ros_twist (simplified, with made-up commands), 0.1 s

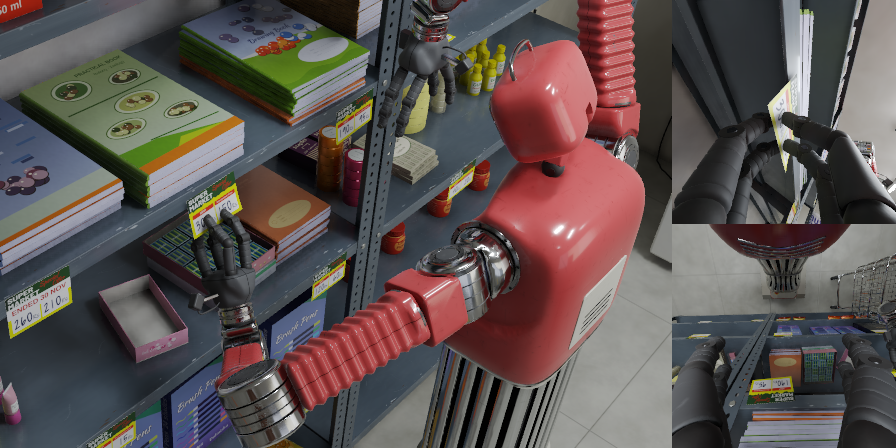R 291 1 1357, 0 0 -100, 0 100 0, 126, tips 18 -74 147, 18 74 147, -18 74 147, -18 -74 147. L 434 353 1224, 56 -24 79, -83 -11 55, 0, tips 18 3 144, 18 -6 146, -18 -4 146, -18 5 145. Camera -472 1240 2294, 45 -62 -64, -76 -64 8

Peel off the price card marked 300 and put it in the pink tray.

right_twist: {linear: {x: 0.000, y: 0.000, z: 0.000}, angular: {x: 0.00, y: 0.00, z: 0.00}}
right_gripper: {position: 0.126}
right_thumb: {thumb_x: 0.000, thumb_y: 0.000, thumb_z: 0.000}
right_index: {index_x: 0.000, index_y: 0.000, index_z: 0.000}
right_middle: {middle_x: 0.000, middle_y: 0.000, middle_z: 0.000}
right_ring: {ring_x: 0.000, ring_y: 0.000, ring_z: 0.000}
left_twist: {linear: {x: -0.068, y: -0.001, z: 0.004}, angular: {x: -0.02, y: 0.49, z: -0.07}}
left_gripper: {position: 0.000}
left_thumb: {thumb_x: 0.000, thumb_y: 0.000, thumb_z: 0.000}
left_index: {index_x: 0.000, index_y: 0.000, index_z: 0.000}
left_middle: {middle_x: 0.000, middle_y: 0.000, middle_z: 0.000}
left_ring: {ring_x: 0.000, ring_y: 0.000, ring_z: 0.000}
